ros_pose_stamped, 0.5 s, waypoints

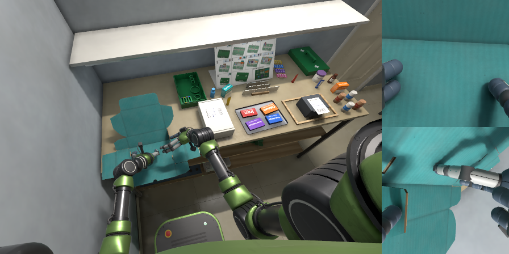R 519 3 893, 16 81 -57, -75 47 46, 92, tips 0 -55 145, 12 55 146, -12 55 146. L 525 132 822, 64 5 -77, 0 -100 -6, 89, tips 0 54 146, 12 -51 147, -12 -54 147. Base. Head -13 58. Camera 98 -16 1707, 51 -12 -85, -23 -97 0
right_pose: {position: {x: 0.5194, y: 0.0027, z: 0.8933}, orientation: {x: -0.339, y: 0.819, z: 0.387, w: 0.256}}
right_gripper: {position: 0.0924}
right_thumb: {thumb_x: 0.0000, thumb_y: -0.0547, thumb_z: 0.1454}
right_index: {index_x: 0.0115, index_y: 0.0548, index_z: 0.1464}
right_middle: {middle_x: -0.0115, middle_y: 0.0548, middle_z: 0.1464}
left_pose: {position: {x: 0.5247, y: 0.1318, z: 0.8221}, orientation: {x: -0.940, y: 0.009, z: -0.339, w: 0.031}}
left_gripper: {position: 0.0891}
left_thumb: {thumb_x: 0.0000, thumb_y: 0.0539, thumb_z: 0.1459}
left_index: {index_x: 0.0115, index_y: -0.0510, index_z: 0.1472}
left_middle: {middle_x: -0.0115, middle_y: -0.0538, middle_z: 0.1467}
base: {forward: 0.0000, left: 0.0000, turn_left: 0.000}
head: {pan: -0.230, tilt: 1.018}

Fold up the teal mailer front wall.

right_pose: {position: {x: 0.4200, y: -0.0350, z: 0.8904}, orientation: {x: -0.256, y: 0.824, z: 0.347, w: 0.367}}
right_gripper: {position: 0.0936}
right_thumb: {thumb_x: 0.0000, thumb_y: -0.0557, thumb_z: 0.1454}
right_index: {index_x: 0.0115, index_y: 0.0551, index_z: 0.1464}
right_middle: {middle_x: -0.0115, middle_y: 0.0551, middle_z: 0.1464}
left_pose: {position: {x: 0.5202, y: 0.1342, z: 0.8122}, orientation: {x: -0.990, y: -0.005, z: -0.142, w: 0.019}}
left_gripper: {position: 0.0900}
left_thumb: {thumb_x: 0.0000, thumb_y: 0.0533, thumb_z: 0.1453}
left_index: {index_x: 0.0115, index_y: -0.0534, index_z: 0.1472}
left_middle: {middle_x: -0.0115, middle_y: -0.0537, middle_z: 0.1468}
base: {forward: -0.0001, left: 0.0000, turn_left: 0.000}
